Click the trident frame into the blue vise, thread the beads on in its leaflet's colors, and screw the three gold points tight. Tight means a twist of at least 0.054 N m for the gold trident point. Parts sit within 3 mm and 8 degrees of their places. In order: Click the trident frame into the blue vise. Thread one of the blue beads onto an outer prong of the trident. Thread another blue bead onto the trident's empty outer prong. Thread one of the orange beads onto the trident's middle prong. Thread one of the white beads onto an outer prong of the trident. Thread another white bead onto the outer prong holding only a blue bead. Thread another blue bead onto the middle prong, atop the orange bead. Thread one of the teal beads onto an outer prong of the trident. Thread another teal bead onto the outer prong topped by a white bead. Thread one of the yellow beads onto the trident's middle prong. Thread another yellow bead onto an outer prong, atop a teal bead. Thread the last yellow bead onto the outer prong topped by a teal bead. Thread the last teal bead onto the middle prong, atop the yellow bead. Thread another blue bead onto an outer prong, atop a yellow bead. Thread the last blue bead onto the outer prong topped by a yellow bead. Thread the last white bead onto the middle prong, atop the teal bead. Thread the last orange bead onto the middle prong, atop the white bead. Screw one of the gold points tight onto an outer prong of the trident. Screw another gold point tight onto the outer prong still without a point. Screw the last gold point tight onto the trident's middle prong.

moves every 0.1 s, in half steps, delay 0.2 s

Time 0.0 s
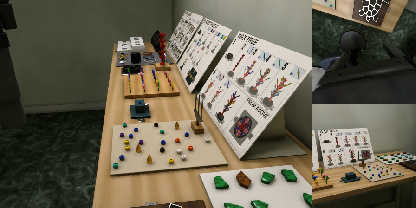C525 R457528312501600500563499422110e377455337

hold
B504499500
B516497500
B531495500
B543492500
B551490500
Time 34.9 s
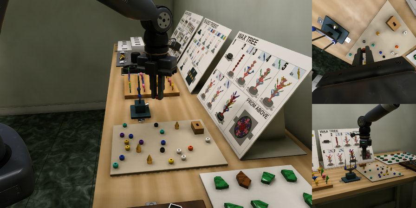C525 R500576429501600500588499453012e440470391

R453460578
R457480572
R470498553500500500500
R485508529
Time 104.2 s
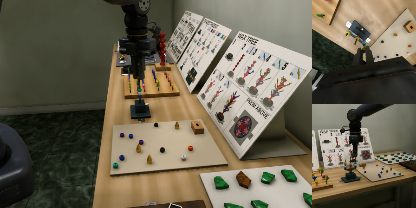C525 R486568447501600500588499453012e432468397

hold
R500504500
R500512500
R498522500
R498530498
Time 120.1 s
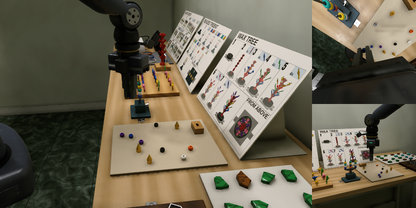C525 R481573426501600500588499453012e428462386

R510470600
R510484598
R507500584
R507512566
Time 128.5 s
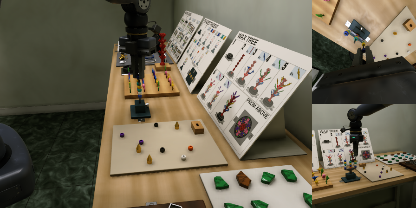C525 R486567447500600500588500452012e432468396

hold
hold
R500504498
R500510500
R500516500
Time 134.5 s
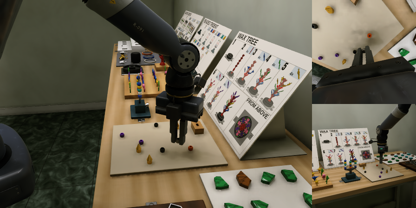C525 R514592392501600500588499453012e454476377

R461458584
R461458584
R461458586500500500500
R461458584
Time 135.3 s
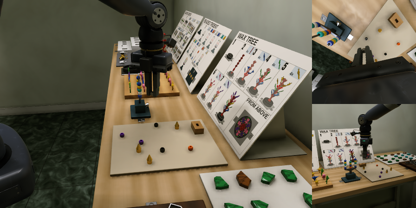C525 R497574430501600500588499453012e438469390

R465466577
R469478567
R478494545
R489504522
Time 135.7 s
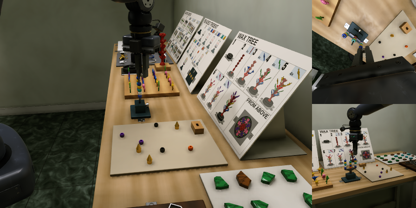C525 R489565448501600500588499453012e433469397

R496504508
hold
hold
hold
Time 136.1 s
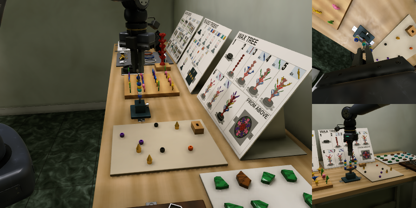C525 R485565455501600500588500453012e432470400

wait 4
R500506496
R500512496
R500522496
R498528498
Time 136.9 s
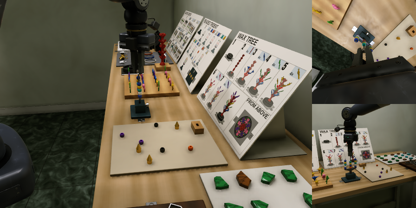C525 R486566455501600501588500453012e432470400

R498532498
R500528498500500500512
R500516498
hold
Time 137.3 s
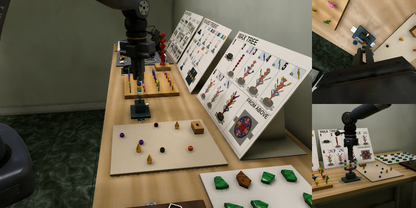C525 R485572455500600500588500453012e434472402

hold
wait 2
R500488498
R500472496
R507456484
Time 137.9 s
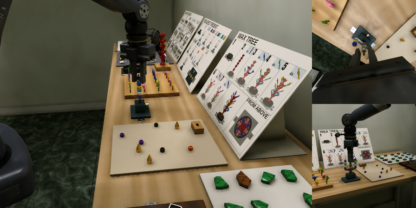C525 R486574455500600500588500453024e435473403

R517450469
R532472443
R545502420
R553526412
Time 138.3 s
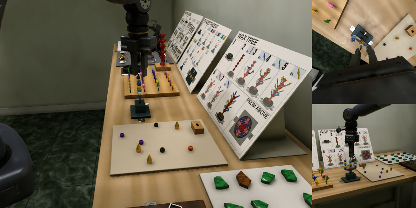C525 R487566452501600501588500453024e433470399

R551536416
R549542416
R549542416
R549542418
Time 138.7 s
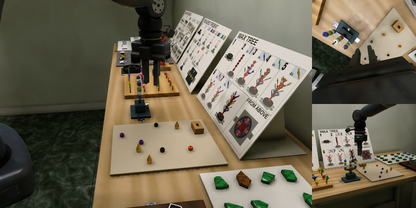C525 R498570434500600501588500453024e438469392

R549542416
R549542416
R549542418
R549542418
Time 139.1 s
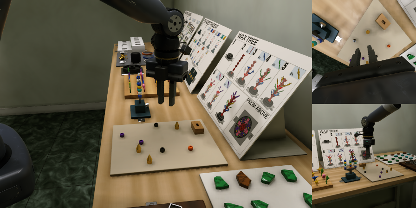C525 R509579416500600500588500453024e447473386

R545540424
R536540437
R526536457
R513532477
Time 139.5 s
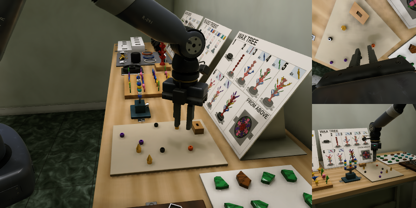C525 R520589399500600500588500453024e456479380

R502526492
R498514498
hold
hold
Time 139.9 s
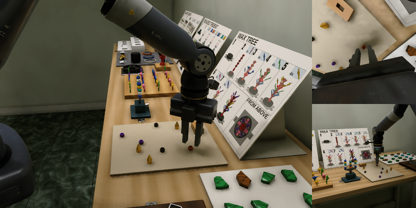C525 R524596393500600500588500453024e461483378

hold
hold
R498498500
R498498502
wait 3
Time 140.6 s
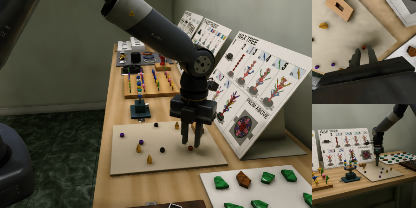C525 R524597393501600500588499453024e462483378

R498508498
R498518498
R498520498
R498516498
R498508498
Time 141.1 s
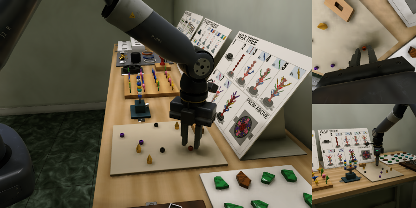C525 R524599393501600500588499453024e462484378

hold
R498500500
R498500500502500500476
hold
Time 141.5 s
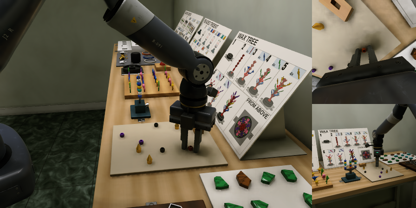C525 R524601393501600500588499453024e463485378

hold
hold
hold
hold
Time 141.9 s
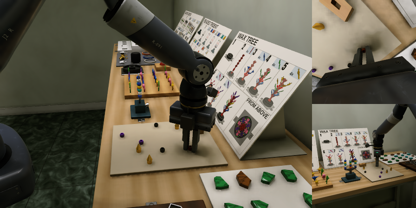C525 R524601393501600501588500453013e463485378

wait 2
R498486500
R496472504
R483458525
R468450549
R457446568
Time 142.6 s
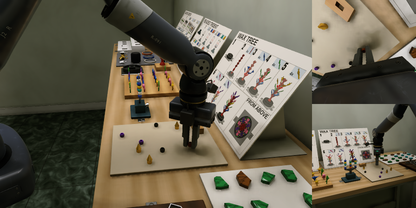C525 R523598394501600501588500453012e462484378

R451446576
R449448580500500500500
R449448580
R449448580
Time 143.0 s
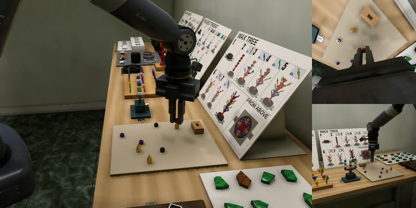C525 R514586409501600501588499453012e453476384

R449448578
R449448582
R449448582
R449452580
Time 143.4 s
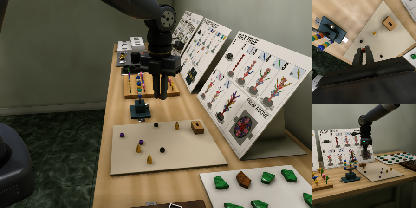C525 R502575427501600501588499453012e443471389

R449456582500500500500
R451468580
R457484570
R468498549
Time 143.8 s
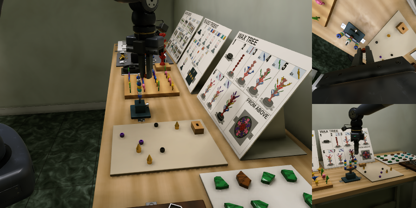C525 R491565446501600500588499453012e434469395

R483508527
R494506508
R498500500
hold
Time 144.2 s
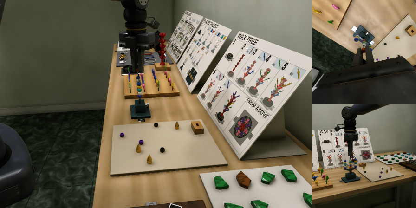C525 R485565455501600500588499453012e432470400

hold
R500500498
hold
hold
R502500496
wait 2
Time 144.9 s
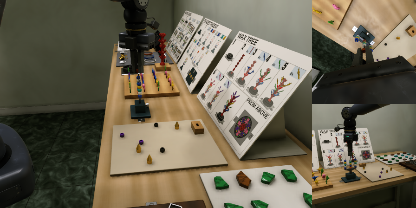C525 R485565455501600500588499453012e432470400

hold
R498504498
R498510498
R498514498
R498516498
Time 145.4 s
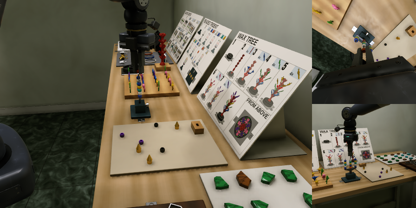C525 R486566455501600500588499453012e432470400

R500520498
R500520498500500500512
R498512498
hold
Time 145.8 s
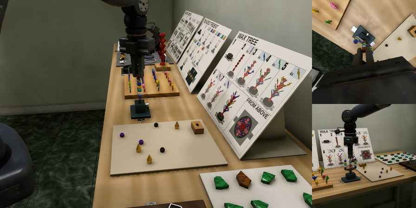C525 R485570455501600500588499453012e433471401

hold
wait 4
R500496498
hold
hold
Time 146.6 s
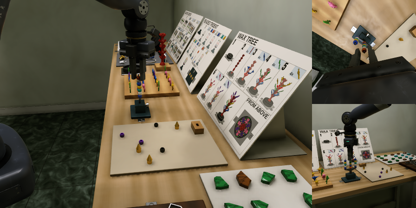C525 R485571455501600500588499453024e434472402

hold
R500486498
R502472496500498500500
R509466486500488500500
R519468475500478500500
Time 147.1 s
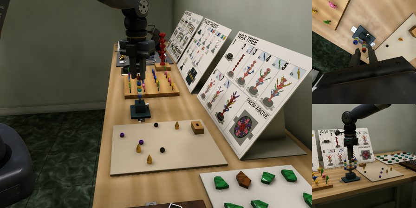C525 R485570455501600500588499453024e434471402

R527482467500470500500
R533500463500464500500
R533510463500462500500
R531516465500464500500
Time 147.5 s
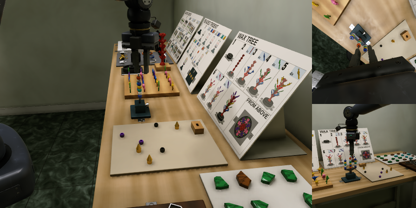C525 R489564451501600500594499467024e434470398

R531520467500464500500
R531526467500462500500
R529528467500462500500
R527528467500464500500
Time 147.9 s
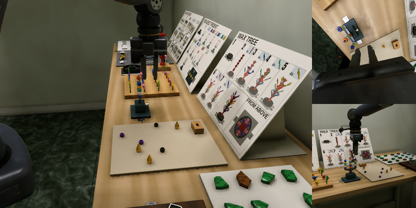C525 R496568443501600500600499495024e438471396

R527528467500464500500
R529528467500462498500
R527528469500462500500
R527528467500464500500
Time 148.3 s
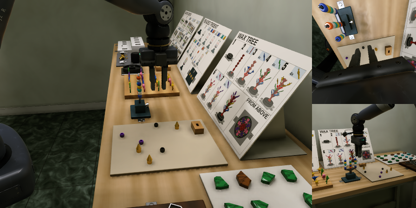C525 R503574436500600500597500523024e443473395

R529528467500464500500
R529528467500462500500
R529528469502462498500
R525528471502464498500
